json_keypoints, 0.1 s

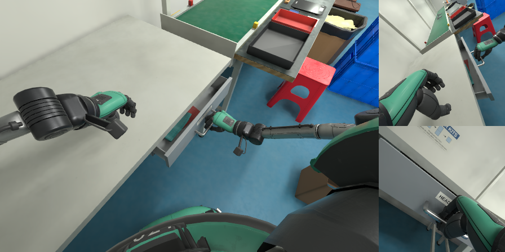R 465 -262 671, 46 34 -82, 67 48 57, 0, tips 13 38 123, 21 45 123, 4 46 122, -12 44 120, -28 51 109. L 420 34 907, 7 -5 -100, -80 60 -9, 43, tips 15 -18 124, 21 -75 125, 4 -76 126, -12 -76 122, -28 -78 109. Base. Head -20 52. Camera 112 -27 1306, 50 -21 -84, -34 -94 3
{"right": {"points": [410.1, -302.8, 769.8, 458.3, -267.2, 665.3, 471.7, -257.7, 676.7], "thumb": [13.4, 38.3, 123.2], "index": [20.8, 45.2, 123.4], "middle": [4.1, 45.8, 121.9], "ring": [-11.9, 43.6, 120.2], "little": [-28.0, 50.9, 108.9]}, "left": {"points": [410.7, 39.9, 1026.2, 394.6, 52.8, 903.9, 444.6, 15.5, 909.5], "thumb": [15.0, -17.8, 124.5], "index": [21.4, -75.2, 125.2], "middle": [3.9, -75.9, 125.7], "ring": [-12.4, -76.0, 121.8], "little": [-27.7, -77.9, 109.2]}, "base": [0.0, 0.0, 0.000], "head": [-0.352, 0.902]}

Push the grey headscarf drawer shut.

{"right": {"points": [430.0, -286.7, 773.9, 478.9, -250.7, 669.9, 492.3, -241.2, 681.4], "thumb": [18.7, 67.8, 109.4], "index": [19.0, 33.2, 117.3], "middle": [4.7, 43.4, 120.9], "ring": [-11.9, 44.2, 120.1], "little": [-27.5, 49.4, 108.3]}, "left": {"points": [411.2, 40.9, 1026.0, 395.0, 53.7, 903.7, 445.1, 16.3, 909.3], "thumb": [14.8, -17.7, 124.2], "index": [21.4, -75.1, 125.2], "middle": [3.9, -76.0, 125.4], "ring": [-12.3, -76.2, 121.8], "little": [-27.7, -78.1, 109.2]}}
